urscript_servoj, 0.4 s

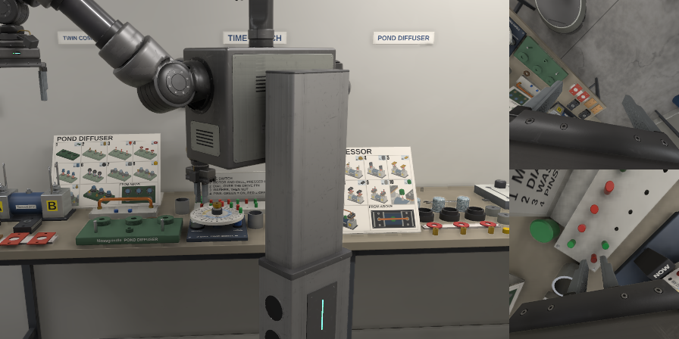R joints 84 12 -121 71 -58 5 48, 577 -161 54, -1 0 -100, -97 -24 1, 23. L joints -14 136 19 107 -73 42 127, 418 478 480, 0 0 -100, 0 100 0, 110. Torso joints 828. Base. Camera -899 822 587, 74 -63 -23, -64 -77 0
servoj([1.4746, 0.2035, -2.1141, 1.2317, -1.0121, 0.0921, 0.8409]) # right
rq_move(202) # right
servoj([-0.2495, 2.3771, 0.3273, 1.8617, -1.2743, 0.7267, 2.2173]) # left
rq_move(0) # left
set_torso([0.828])
set_base([0.000, 0.000, 0.0000])

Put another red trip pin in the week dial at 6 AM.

servoj([1.4353, 0.1938, -2.1155, 1.1923, -0.9899, 0.0690, 0.8544]) # right
servoj([-0.2506, 2.3766, 0.3266, 1.8608, -1.2739, 0.7267, 2.2160]) # left
set_base([0.000, 0.000, -0.0003])
